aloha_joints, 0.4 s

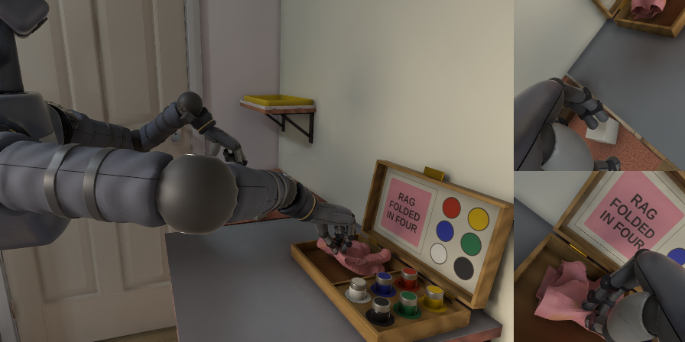R joints 90 34 -106 89 33 -51 82, 699 -140 839, 30 1 -95, 95 3 30, 0, tips 13 36 125, 25 48 125, 7 51 127, -10 43 56, -22 42 51. L joints 59 50 -43 120 61 -88 32, 513 192 936, 0 0 -100, -93 38 0, 40, tips 15 -19 124, 23 -74 125, 6 -74 125, -10 -40 66, -21 -39 59. Torso joints 589. Base. Camera 307 -790 1216, 28 92 -26, 96 -29 0
[1.021, 0.881, -0.743, 2.094, 1.072, -1.529, 0.562, 0.41, 0.015, -0.019, 0.124, 0.023, -0.074, 0.125, 0.006, -0.074, 0.125, -0.010, -0.040, 0.066, -0.021, -0.039, 0.059, 1.562, 0.591, -1.851, 1.552, 0.572, -0.891, 1.437, 0.00, 0.013, 0.036, 0.125, 0.025, 0.048, 0.125, 0.007, 0.051, 0.127, -0.010, 0.043, 0.056, -0.022, 0.042, 0.051, 0.589, 0.000, 0.000, 0.000]

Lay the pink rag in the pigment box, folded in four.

[1.022, 0.881, -0.744, 2.094, 1.071, -1.529, 0.562, 0.42, 0.015, -0.019, 0.124, 0.023, -0.074, 0.125, 0.006, -0.074, 0.125, -0.010, -0.040, 0.065, -0.022, -0.039, 0.060, 1.524, 0.613, -1.856, 1.609, 0.571, -0.922, 1.451, 0.01, 0.017, 0.055, 0.119, 0.022, 0.040, 0.121, 0.006, 0.041, 0.122, -0.011, 0.042, 0.056, -0.021, 0.041, 0.051, 0.589, 0.000, 0.000, 0.000]
